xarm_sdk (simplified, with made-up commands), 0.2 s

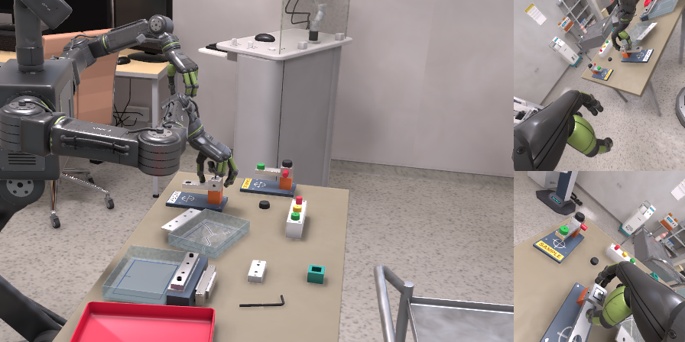R 484 -24 75, 0 3 -100, 97 -24 -1, 51, tips 15 12 124, 24 78 125, 6 78 125, -10 41 62, -21 39 57. L 390 385 200, 1 0 -100, -70 72 -1, 53, tips 15 -13 124, 23 -81 125, 6 -81 125, -10 -40 66, -22 -39 59. Base. Camera 391 -1674 759, 11 92 -37, 99 -10 5
right.set_servo_cartesian([484.4, -24.2, 75.4, -179.3, -1.5, 76.0])
right.set_gripper_position(450)
right.move_thumb(15.2, 12.4, 124.1)
right.move_index(23.9, 78.5, 125.5)
right.move_middle(6.3, 78.1, 125.0)
right.move_ring(-10.0, 40.8, 62.3)
right.move_little(-21.3, 38.7, 57.1)
left.set_servo_cartesian([389.7, 384.7, 199.8, -179.7, 0.4, -135.6])
left.set_gripper_position(470)
left.move_thumb(15.1, -12.8, 124.2)
left.move_index(23.4, -80.6, 125.1)
left.move_middle(6.2, -81.1, 125.5)
left.move_ring(-10.1, -39.8, 66.1)
left.move_little(-21.6, -38.7, 59.5)
base.move(0.0, 0.0, 0.0)

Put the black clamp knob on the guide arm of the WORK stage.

right.set_servo_cartesian([485.5, -24.2, 96.3, -179.3, -1.5, 77.0])
right.set_gripper_position(427)
right.move_thumb(15.2, 14.9, 124.7)
right.move_index(24.1, 78.2, 125.7)
right.move_middle(6.4, 78.0, 125.1)
right.move_ring(-10.0, 40.7, 63.6)
right.move_little(-20.6, 38.8, 58.8)
left.set_servo_cartesian([389.6, 384.9, 199.8, -179.7, 0.4, -135.6])
left.move_thumb(15.3, -12.1, 124.2)
left.move_index(23.3, -81.4, 125.1)
left.move_ring(-10.1, -40.5, 65.2)
left.move_little(-21.4, -39.2, 59.3)
base.move(0.1, -0.1, 0.0)
